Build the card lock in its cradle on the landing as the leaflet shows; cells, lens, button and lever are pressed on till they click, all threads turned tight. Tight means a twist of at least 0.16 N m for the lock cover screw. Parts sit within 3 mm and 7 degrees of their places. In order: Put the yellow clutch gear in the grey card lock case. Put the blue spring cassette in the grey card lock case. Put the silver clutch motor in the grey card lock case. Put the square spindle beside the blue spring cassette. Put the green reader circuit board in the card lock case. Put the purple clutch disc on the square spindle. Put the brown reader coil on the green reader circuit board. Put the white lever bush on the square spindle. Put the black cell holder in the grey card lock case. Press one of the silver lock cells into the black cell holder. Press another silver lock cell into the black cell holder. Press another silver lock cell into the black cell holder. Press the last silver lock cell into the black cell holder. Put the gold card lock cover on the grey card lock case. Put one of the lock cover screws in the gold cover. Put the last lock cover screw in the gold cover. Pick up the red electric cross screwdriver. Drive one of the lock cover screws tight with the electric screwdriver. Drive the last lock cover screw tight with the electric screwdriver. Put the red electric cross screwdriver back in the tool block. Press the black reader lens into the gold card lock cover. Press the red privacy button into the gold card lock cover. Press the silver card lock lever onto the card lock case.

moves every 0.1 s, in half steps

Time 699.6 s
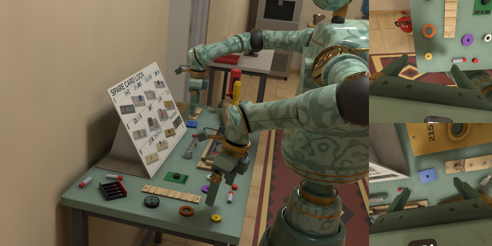C522 R524637626501600500518500598110e586566662 L536636465487599508550500587110e584548410

R502532499e496538508 L500530500e495522504
R502524499e497534510 L500524500e497518502
R500516500e498524507 L502518499e495510504
R502512499e498516504 L502512499e495504504
Le497500502
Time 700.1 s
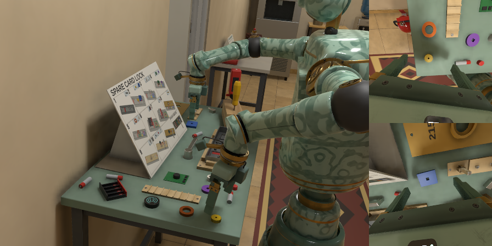C522 R525642626501600500518500598110e585574664 L536642465487599508550500587110e583552410

hold
hold
hold
E504497
E523485
E549468
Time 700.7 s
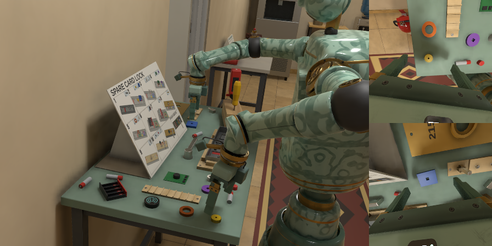C522 R525642626501600500518500598110e585574664 L536642464487599508550500587110e583552411

E569455
E569455
E547469
hold
hold
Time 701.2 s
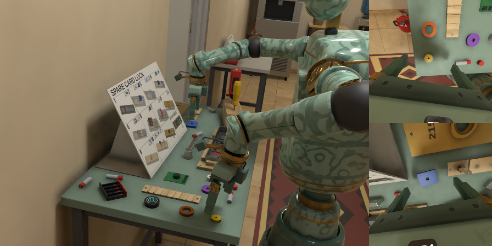C522 R525642626501600500518500598110e585574664 L536642464487599508550500587110e583552411

hold
hold
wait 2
R501502497501498502460 L500500500498508501460
R502506493501496502460 L500502500498520501460
R503508489501496502470 L500502500500534500460
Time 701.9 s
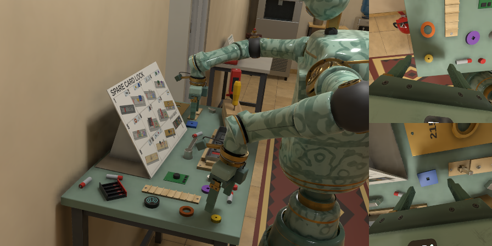C522 R525643625500600500517500599070e585575664 L536642464487599508556500583077e583552411

R503508489 L500504500500546500463
L499506498500556500500
L499506498500562500500
R502500499 L499504498500564500500
L499504498500562500500
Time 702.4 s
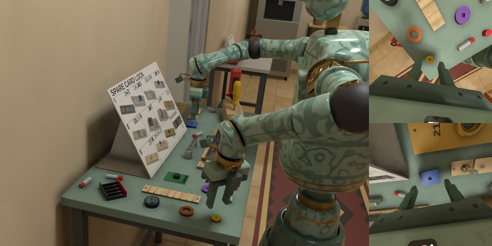C522 R525644624499600500516500599068e585575663 L536643464493599514591500543040e583552411

L499506498498558501500
L499504498498552501500
L499502498500538500500
L499502498500524500500
L502500499500512500500
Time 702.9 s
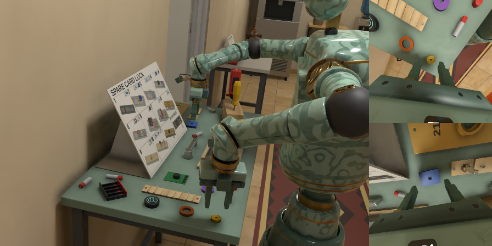C522 R525644624499600500516500599068e585576663 L535645464500599515600500502040e581555411

L502500499
hold
hold
L502512499
L503526501
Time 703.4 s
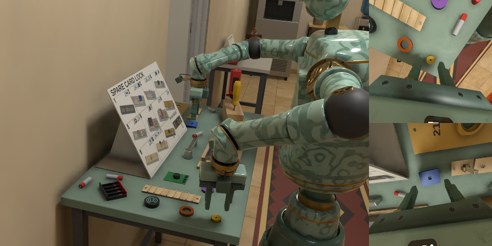C522 R525644624499600500516500599068e585576663 L536647464500599515600500500040e581555411

L502534499
L502534499
L503528501
L502520499
hold
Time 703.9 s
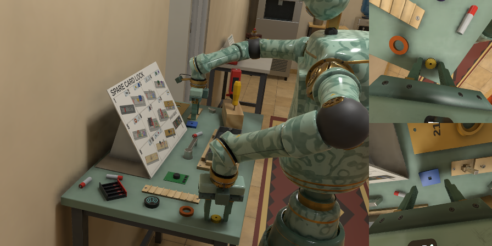C522 R525644624499600500516500599068e585576663 L536654464500599515600500500040e579560411

hold
hold
L501500502500502500482
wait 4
L500498500500500500494
hold
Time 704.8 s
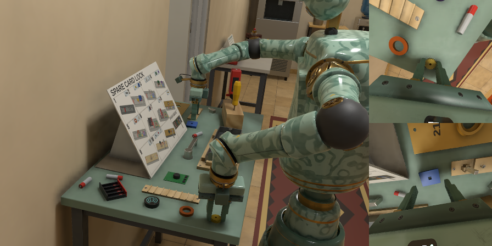C522 R525644624499600500516500599068e585576663 L536654464500599515600500499026e578561411

hold
L501494504
L503486509500498500500
L507478527500494500500
L512472549500490500500
L515472571500486500500
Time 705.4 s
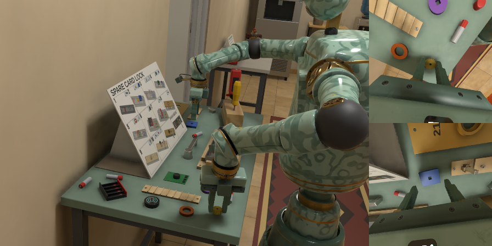C522 R525644624499600500516500599068e585576663 L537650470499599515600500504026e578562411

L518472587500484500500
L518472593500482500500
L519474595500480500500
L520478597502480499500e441588545
L520484597501480497500
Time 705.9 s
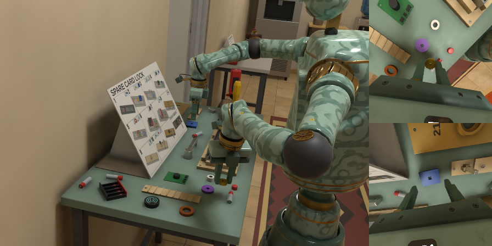C522 R525644624499600500516500599068e585576663 L542642495496599515598501521026e566582418

L520492599499480498500
L520498599500480500500
L522498598500480500500
L522498598500480500500
L520500599500480500500
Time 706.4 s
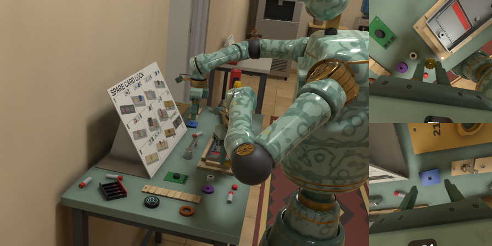C522 R525644624499600500516500599068e585576663 L548641523494599514592500539026e546601444

L521500601502480499500
L521498601502480499500e459516617
L522498598500480500500e467510616
L522500598502480499500e475502616
L520500599502478499500e484498611
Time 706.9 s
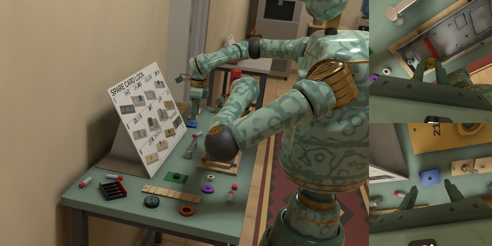C522 R525644624499600500516500599068e585576663 L553641551491599512583501556026e534604477

L520498597502480499500e496496609
L521500594503482501500e506498599
L518506580503484501500e513502582
L512510561502486499500e516508560
L508512537
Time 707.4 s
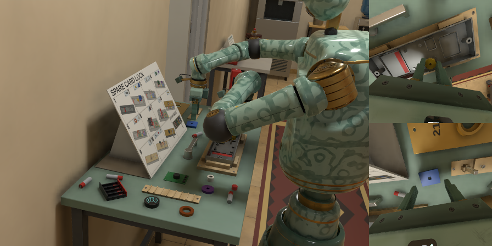C522 R525644624499600500516500599068e585576663 L558643574489599510573501569026e536603503

L504512518502496499500
hold
hold
L502500499
hold
hold
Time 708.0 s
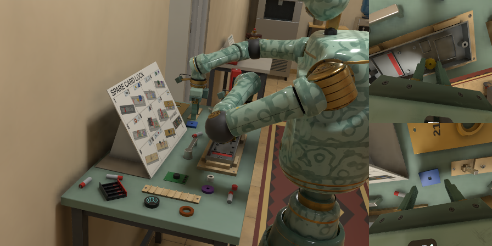C522 R525644624499600500516500599068e585576663 L559644576489599511571500570026e537605505

hold
L500500500
L500502500
L500504500
L500506500
L500506500
hold
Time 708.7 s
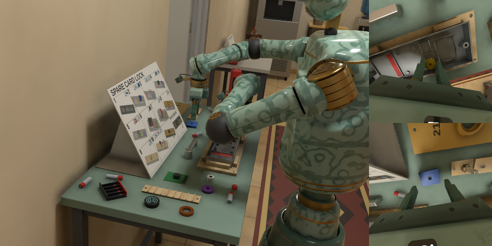C522 R525644624499600500516500599068e585576663 L559646577489599511571500570026e538606504

L499502498
hold
L502500499
L502502499
hold
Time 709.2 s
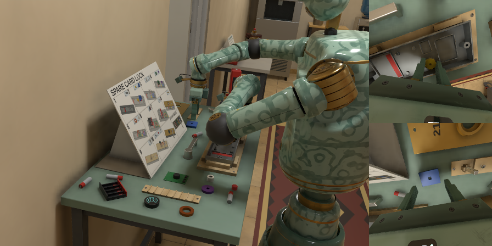C522 R525644624499600500516500599068e585576663 L558646576489599511571500570026e538606504

L500502500
L500504500
L502506499
L502508499
L500508500
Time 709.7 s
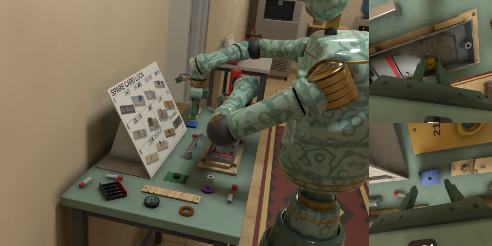C522 R525644624499600500516500599068e585576663 L558648577489599511571500570026e539607504

L500508500
L502508499
L501506497
hold
hold
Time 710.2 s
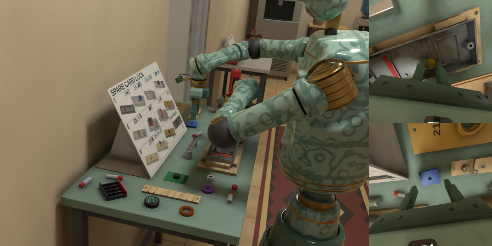C522 R525644624499600500516500599068e585576663 L558650576489599511571500570026e539609503

hold
R500498500500498500500e496478499
Re491458499
Re488454496
Re487454492
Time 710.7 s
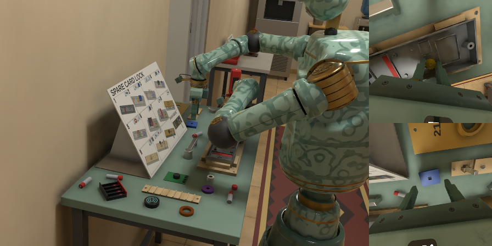C522 R525644624499600500515500599068e583569663 L558650576489599511571500570026e539609503

Re489452491
R500498500e491454491
R500498500e491470491
hold
R500498500
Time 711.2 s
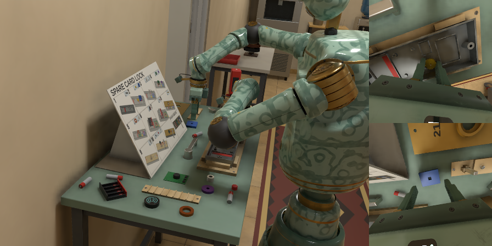C522 R525644624500600500515500599068e580560661 L558650576489599511571500570026e539609503

hold
hold
L502500499500500500510
L502500499500500500506
hold
hold
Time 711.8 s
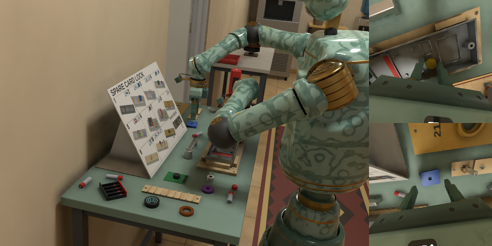C522 R525644624500600500515500599068e580560661 L558650576489599511571500570032e539609503

hold
L500494500
L500484500
L496472493
L488466483499502498500
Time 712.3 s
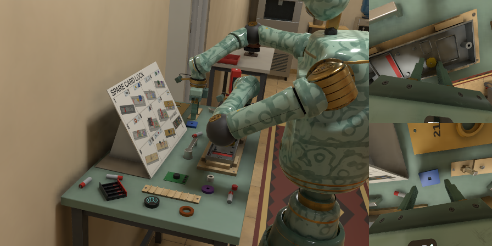C522 R525644624500600500515500599068e580560661 L558646576489599511571500570032e538606503

L472468465497504499500e480480466
L459474446497506497500e480484446
L448478433497508497500e480484429
R502500499 L441484425494508496500e487486418
R502504499 L440490421494508496500e495490415
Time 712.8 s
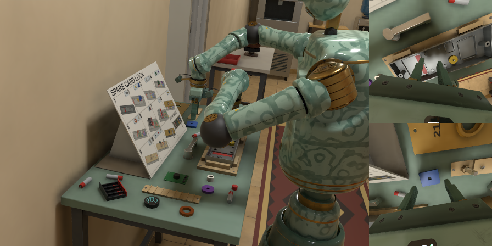C522 R525644624500600500515500599068e580560661 L545640561492599509576500565032e533601487

R502510499 L440494421495510497500e500492418
R502514499 L440498421495510497500e505494420
R502514499500502500500 L438498422495508497500e511494425
R504514499 L438500422494508496500e515494430
R504516499 L438504422494508496500e519494437
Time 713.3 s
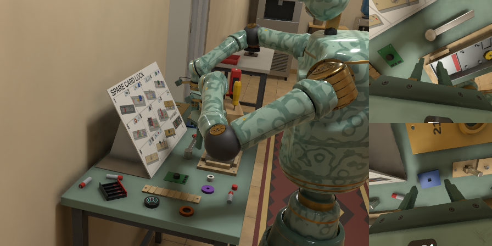C522 R525648624500600500516500599068e580562660 L528639539497600505581500558032e535600465

R502520499 L440510421495508497500e521496442
R502518499 L440514421496508499500e521498449
R502514499 L444514428496508499500e518500458
R500510500 L451512436496508499500e515500470
R501508502 L464510455496506499500
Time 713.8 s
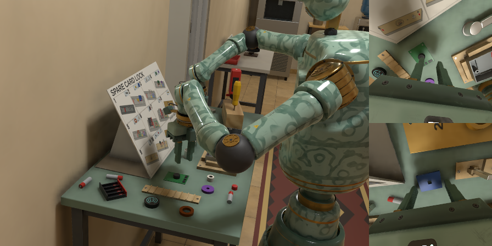C522 R526652623500600500516500599068e579564660 L512643518500600501586500552032e540599451

R501506502 L478506472
L491502486498500501500
R502500499
hold
R500498500500500500482
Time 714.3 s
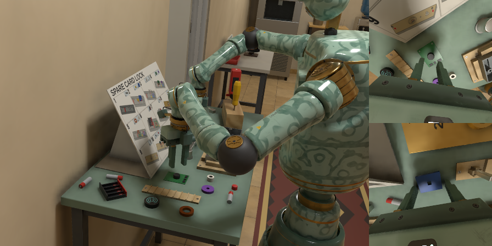C522 R526653623500600500516500599068e579565660 L509644514500600500586500551032e541599450

R500498500
hold
hold
R502500499500500500492
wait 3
R502492499500498500500
R505484496500494500500
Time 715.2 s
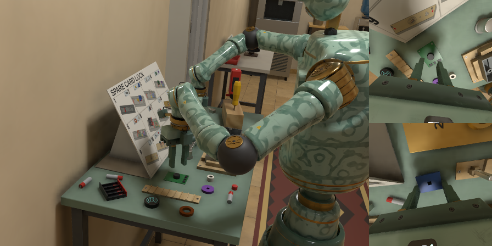C522 R526652623500600500515500599055e579565660 L509644514500600500586500551032e541599450

R513474487500484500500
R521466476500474500500
R530460469500462500500
R536460463500454500500
R539468460499450498500
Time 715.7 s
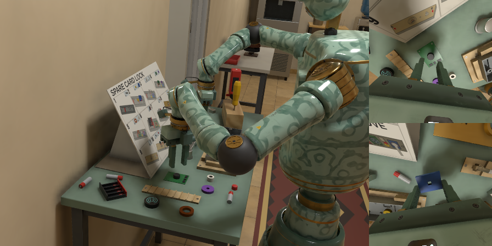C522 R533643616499600500481500598055e582560662 L509644514500600500586500551032e541599450

R539476460499450498500
R539486460500450500500 L500500500
R539494458500448500500
R539498458499448498500
R539500460501450497500
